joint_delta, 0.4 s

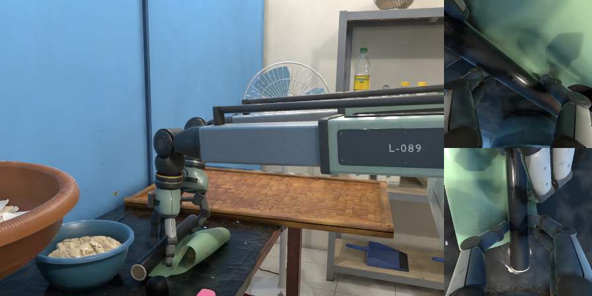R joints 0 84 228 22 -84 -6, 696 -75 33, 1 38 -93, 100 7 4, 27, tips 0 -21 145, 12 23 146, -12 23 146. L joints -14 84 230 -4 -81 -34, 698 25 17, 8 4 -100, -66 75 -2, 78, tips 0 48 145, 12 -47 147, -12 -47 147. Torso joints 563. Camera 256 807 415, 35 -92 -18, -93 -36 0

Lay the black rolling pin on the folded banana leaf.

R500496501500502497485t500530485i500475490m500477492 L498495503494498502502t500501500i500498500m500500500
